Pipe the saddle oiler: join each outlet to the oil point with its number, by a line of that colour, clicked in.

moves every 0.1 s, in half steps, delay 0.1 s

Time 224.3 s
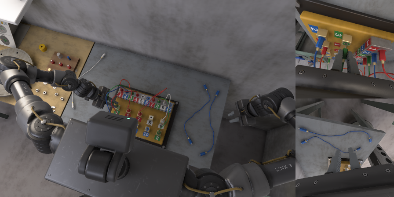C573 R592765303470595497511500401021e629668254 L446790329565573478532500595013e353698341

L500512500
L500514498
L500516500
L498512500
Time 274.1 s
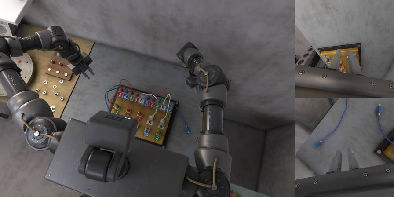C573 R559788341523587457412500453017e554691323 L413765364523595479569500572021e354667347

R457512402477530490500e494504501 L500500498
R455512398475530491500e496504498
R457512400477530492500e506514497
R458516406477530494500e507522493
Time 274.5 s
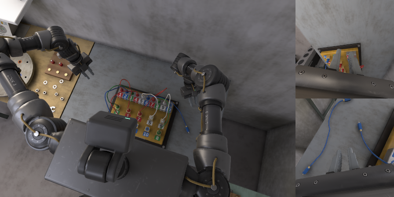C573 R551791323519578441405500470017e554693323 L413765364523595479569500572021e354668347

R463520418479526496500e507528489
R471528437484520498500
R481532458490514499500
R492528481496506500500
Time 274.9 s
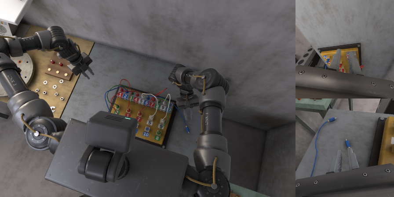C573 R544795307510569429401501486017e554700321 L413765364523595479569500572021e354667347

R497520492
R500512498
hold
hold
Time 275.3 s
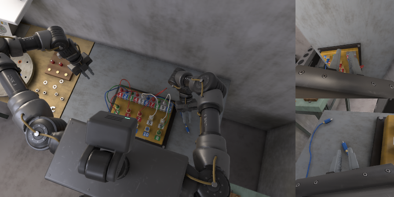C573 R544799306509569428401500488017e553702320 L413765364523595479569500572021e354667347

hold
R501506490500500500509
R504516477
R506526463
R508532459
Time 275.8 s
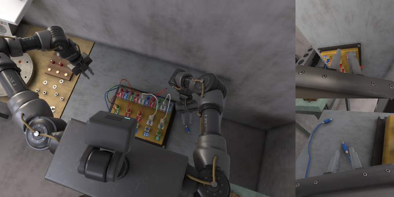C573 R544802302509569428401500488026e556704319 L413765364523595479569500572021e354667347

R507534467
R504532479
R501526492
R500520496
